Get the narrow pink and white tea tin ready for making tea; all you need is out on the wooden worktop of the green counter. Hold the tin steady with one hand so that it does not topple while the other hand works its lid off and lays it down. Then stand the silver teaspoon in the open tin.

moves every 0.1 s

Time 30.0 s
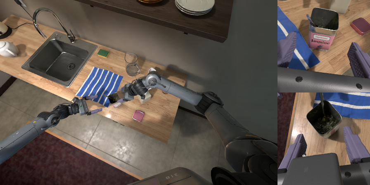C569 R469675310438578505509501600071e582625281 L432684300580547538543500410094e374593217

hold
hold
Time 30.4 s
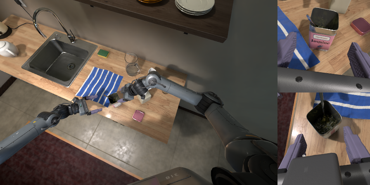C569 R469675310438578505509501600071e582625281 L432684300580547538543500410094e374593217

hold
hold
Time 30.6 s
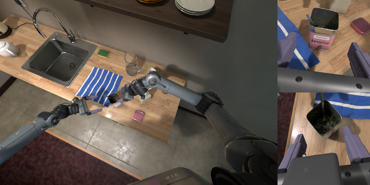C569 R469675310438578505509501600071e582625281 L432684300580547538543500410094e374593217

done
